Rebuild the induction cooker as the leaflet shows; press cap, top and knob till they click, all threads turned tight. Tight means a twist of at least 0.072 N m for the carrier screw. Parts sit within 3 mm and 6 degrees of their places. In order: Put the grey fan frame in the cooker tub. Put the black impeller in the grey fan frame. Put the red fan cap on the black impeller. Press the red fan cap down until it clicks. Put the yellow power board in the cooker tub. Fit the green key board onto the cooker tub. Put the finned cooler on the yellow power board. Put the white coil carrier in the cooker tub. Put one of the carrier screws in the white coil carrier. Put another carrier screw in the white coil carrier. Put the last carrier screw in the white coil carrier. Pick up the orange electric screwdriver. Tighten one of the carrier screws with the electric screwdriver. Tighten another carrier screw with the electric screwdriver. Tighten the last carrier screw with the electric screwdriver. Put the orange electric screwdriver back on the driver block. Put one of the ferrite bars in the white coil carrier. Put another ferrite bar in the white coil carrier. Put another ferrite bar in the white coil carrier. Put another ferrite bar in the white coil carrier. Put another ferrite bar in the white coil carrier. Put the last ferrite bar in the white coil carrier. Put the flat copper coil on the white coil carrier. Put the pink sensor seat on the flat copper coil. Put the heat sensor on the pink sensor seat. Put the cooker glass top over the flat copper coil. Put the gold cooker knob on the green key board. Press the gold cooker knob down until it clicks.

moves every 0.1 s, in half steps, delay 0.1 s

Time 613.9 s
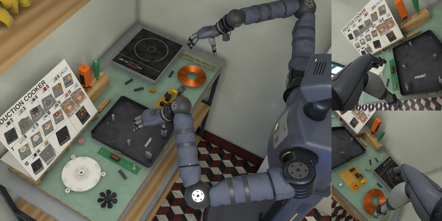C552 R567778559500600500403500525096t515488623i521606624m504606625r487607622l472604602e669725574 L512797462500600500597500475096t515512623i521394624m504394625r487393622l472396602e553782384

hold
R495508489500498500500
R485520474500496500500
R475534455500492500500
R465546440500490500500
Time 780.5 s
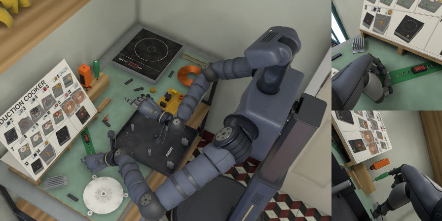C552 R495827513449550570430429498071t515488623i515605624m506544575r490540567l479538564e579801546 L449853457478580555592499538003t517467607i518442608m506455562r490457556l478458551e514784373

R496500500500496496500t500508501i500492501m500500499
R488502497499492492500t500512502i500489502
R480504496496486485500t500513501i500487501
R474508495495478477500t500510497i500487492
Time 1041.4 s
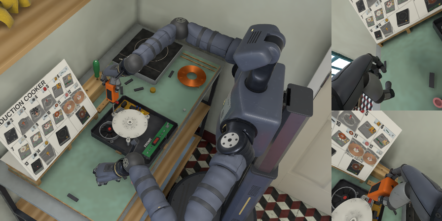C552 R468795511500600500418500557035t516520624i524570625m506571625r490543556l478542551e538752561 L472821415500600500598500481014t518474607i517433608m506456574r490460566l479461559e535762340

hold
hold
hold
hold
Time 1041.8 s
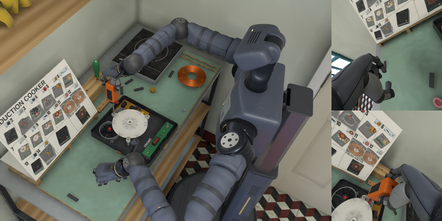C552 R468795510500600500418500557035t515520624i524570625m507572625r490543556l478542551e538752560 L472821415500600500598500481014t518474607i517433608m506456574r490460566l479461559e535762340

hold
hold
R504510500502502500500
R504510500502504500500
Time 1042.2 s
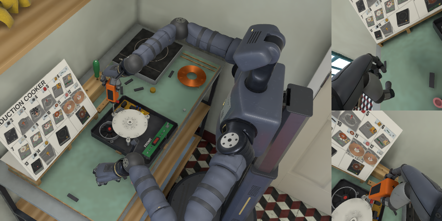C552 R468795510500600500418500557035t508521624i524569625m507573625r490543556l478542551e538752561 L472821415500600500598500481014t518474607i517433608m506456574r490460566l479461559e535762340

R502510502500504498500t514540485m498476491
R500498502500500500500
Rt520540485i497484495
Rt522541485m496475490
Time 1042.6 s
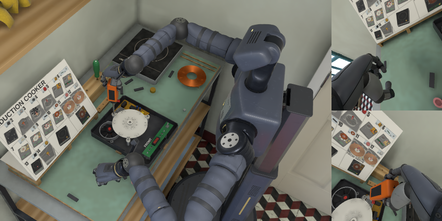C552 R468795510499600501417499556034t503521623i524567625m509574625r490543556l478542551e538752561 L472821415500600500598500481014t518474607i517433608m506456574r490460566l479461559e535762340

Rt524541484
hold
Rt523542483m498476490
hold
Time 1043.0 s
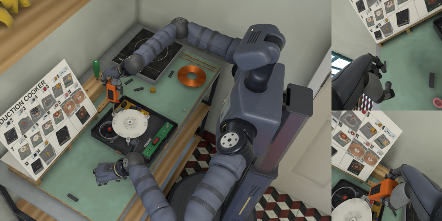C552 R468795510499600501417499556035t512520624i524569625m506572625r490543556l478542551e538752561 L472821415500600500598500481014t518474607i517433608m506456574r490460566l479461559e535762340

Rt513542483i497480493m499479491
hold
Rt508541484m499480492
R500504500
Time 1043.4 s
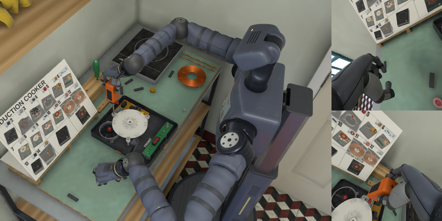C552 R468795510500600501417499556035t519520624i522570625m506571625r490543556l478542551e538752561 L472821415500600500598500481014t518474607i517433608m506456574r490460566l479461559e535762340

R500506500500504500500
R500508500
R500510502500504500500t506541484i499480494
R500510502500506500500
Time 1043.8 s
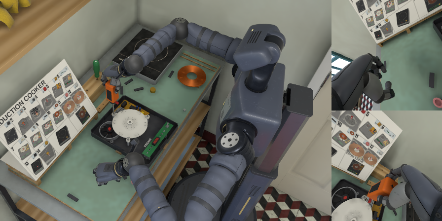C552 R468795510500600501418499557035t519520624i522570625m506571625r490543556l478542551e538752561 L472821415500600500598500481014t518474607i517433608m506456574r490460566l479461559e535762340

hold
hold
R502512502500504500500
Rt505541484
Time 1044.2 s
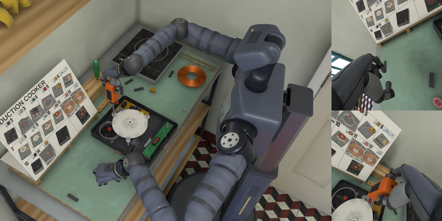C552 R468795510499600500419499558035t518520624i523570625m506571625r490543556l478542551e538752560 L472821415500600500598500481014t518474607i517433608m506456574r490460566l479461559e535762340

R498512498502504498500
R498512498502504498500
R502512502500506500500
hold
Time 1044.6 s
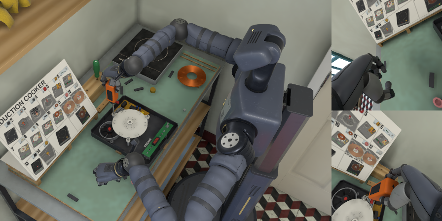C552 R468795510499600501420499559035t510521624i524569625m507573625r490543556l478542551e537752559 L472821415500600500598500481014t518474607i517433608m506456574r490460566l479461559e535762340

R500498502500500500500t517540484m498475490
hold
R500500502t523541484
hold
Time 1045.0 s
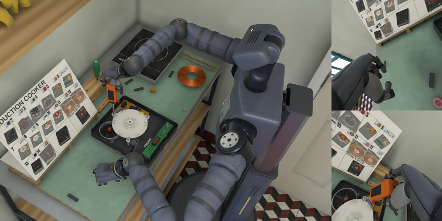C552 R468795510499600500418499558034t505521623i524568625m508574625r490543556l478542551e537752560 L472821415500600500598500481014t518474607i517433608m506456574r490460566l479461559e535762340

Rt524542484
hold
hold
R500500498500496500500t523542483
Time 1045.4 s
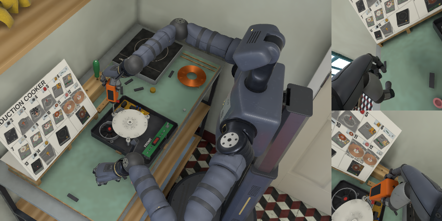C552 R468795510499600500419499558035t507521623i524568625m508574625r490543556l478542551e537752560 L472821415500600500598500481014t518474607i517433608m506456574r490460566l479461559e535762340

R500500500500484500500
R500500500500474500500
R500500500500472500500
R498500498500480500500
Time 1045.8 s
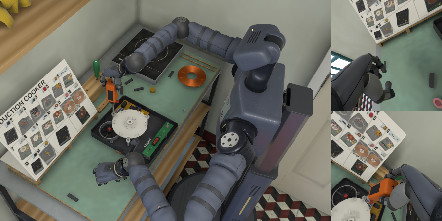C552 R468795510499600500410499544036t514520624i524569625m507572625r490543556l478542551e539752563 L472821415500600500598500481014t518474607i517433608m506456574r490460566l479461559e535762340

hold
hold
Rt514543483i497480494m498479491
hold
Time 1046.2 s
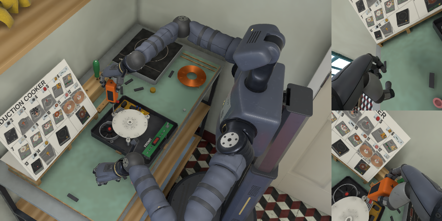C552 R468795510499600500407499538036t517519624i524569625m507571625r490543556l478542551e541753565 L472821415500600500598500481014t518474607i517433608m506456574r490460566l479461559e535762340

R502498500500500502500
R502496502500494502500
R498494502500490500500
R498492502500490500500
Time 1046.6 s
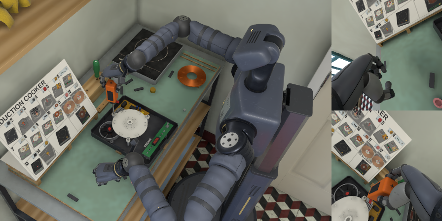C552 R468795510499600500406499533035t518520624i523570626m506571625r490543556l478542551e541753566 L472821415500600500598500481014t518474607i517433608m506456574r490460566l479461559e535762340

R500490500500490502500
R500488496502490502500
R500490496502494502500t508542483i498479493m499481492
R500490498500498502500
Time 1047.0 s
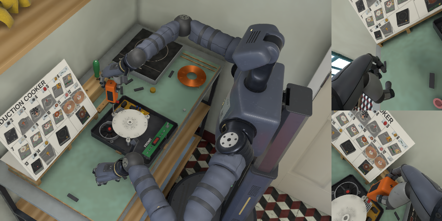C552 R468794510499600500403499525035t522520624i523571626m505570625r490543556l478542551e542753567 L471821415500600500598500481014t518474607i517433608m506456574r490460566l479461559e535762340

hold
Rt505541484
R502490500
R500490500500500500500
R500492500500494500500t504541484
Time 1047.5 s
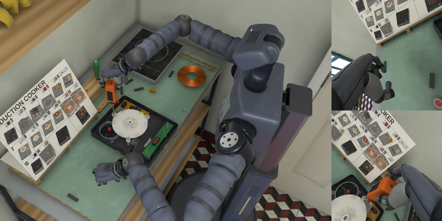C552 R468794510499600500403499523035t522520624i523571626m504570625r490543556l478542551e543753568 L471821415500600500598500481014t518474607i517433608m506456574r490460566l479461559e535762340

R502494500500488502500
R502496500500488502500t502541484
R504496500500488502500
R500496498500486500500t499541484m501483493
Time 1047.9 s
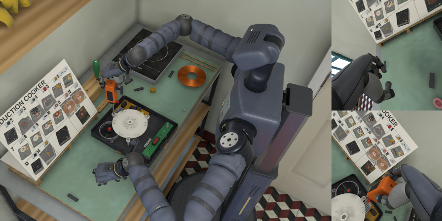C552 R467795510499600500401499516034t523520624i522571626m504569625r490543556l478542551e544753569 L471821415500600500598500481014t518474607i517433608m506456574r490460566l479461559e535762340

R502498498500490500500
R502500500500496500500t497540484
hold
hold
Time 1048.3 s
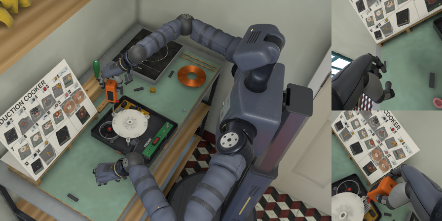C552 R467794510499600500400499509035t522520624i522571626m505570625r490543556l478542551e544753570 L472821415500600500598500481014t518474607i517433608m506456574r490460566l479461559e535762340

R500500500500498500500t498540484
R500498500500494500500
R500494500500488500500t497540484
R502492500500486502500
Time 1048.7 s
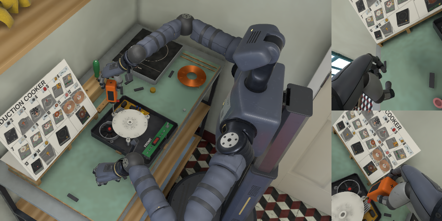C552 R467794510499600500400499507035t519520624i522571626m505570625r490543556l478542551e545754570 L472821415500600500598500481014t518474607i517433608m506456574r490460566l479461559e535762340

R504492500500486502500
R502494498500486500500m500480492
R500494498500488500500
R500496500500492500500
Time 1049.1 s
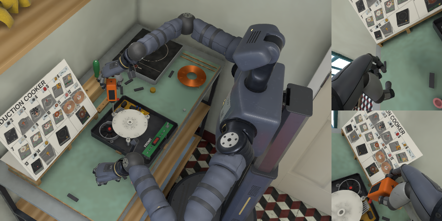C552 R468793510499600500400499495035t515520624i523570625m505571626r490543556l478542551e546754572 L472821415500600500598500481014t518474607i517433608m506456574r490460566l479461559e535762340

hold
hold
R502494500
R500478500
R498462502500502500500
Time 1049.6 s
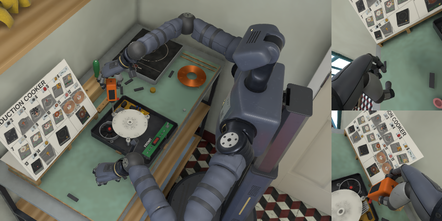C552 R468793510499600500400499493035t515520624i523570625m505571626r490543556l478542551e546754572 L472821415500600500598500481014t518474607i517433608m506456574r490460566l479461559e535762340

R489454509500506500500t501540485i499480494
R477456522500512500500
R459472540500522500500
R444488552500530500500
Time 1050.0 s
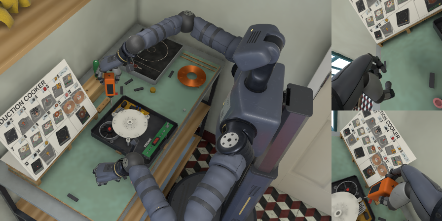C552 R465785512499600500400499498035t514520624i523570625m505572626r490543556l478542551e545750571 L472821415500600500598500481014t518474607i517433608m506456574r490460566l479461559e535762340

R437498555502534500500e477490473
R433496557502534500500e476488467
R433496557502534500500e474488463
R435496561500534500500e473490459
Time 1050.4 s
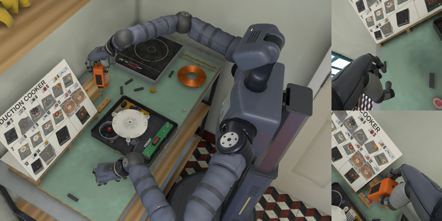C552 R452784524500600501402500521035t513520624i523570625m505572626r490543556l478542551e541748566 L471821415500600500598500481014t518474607i517433608m506456574r490460566l479461559e535762340

R437498559500534500500e471488452
R443498554502532502500t505540485m500478491
R455500539502524502500
R473506525502516502500
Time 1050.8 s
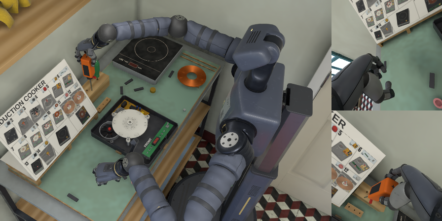C552 R438784536501600500410500544035t513520624i524570625m506572626r490543556l478542551e535746556 L471821415500600500598500481014t518474607i517433608m506456574r490460566l479461559e535762340

R489504511
hold
R502496500
hold
